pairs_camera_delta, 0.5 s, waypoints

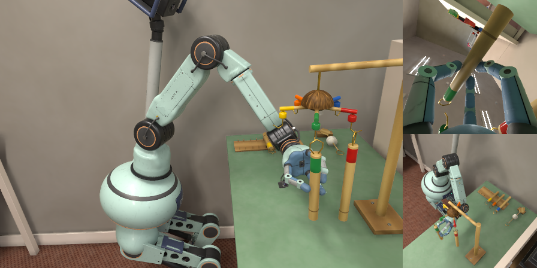R 276 123 699, 9 46 -88, 98 -17 1, 26, tips 0 -24 146, 17 10 145, -16 10 145. Base. Camera 641, -9 -90 -42

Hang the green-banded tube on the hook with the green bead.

position x=+10 y=-12 z=+30 rotation rx=+0.0 ry=+0.3 rz=-0.6 grip=-15 thumb thumb_x=+0 thumb_y=+9 thumb_z=-3 index index_x=+0 index_y=-5 index_z=-1 middle middle_x=+1 middle_y=-5 middle_z=-1 | base forward=+0 left=+0 turn_left=+0.0
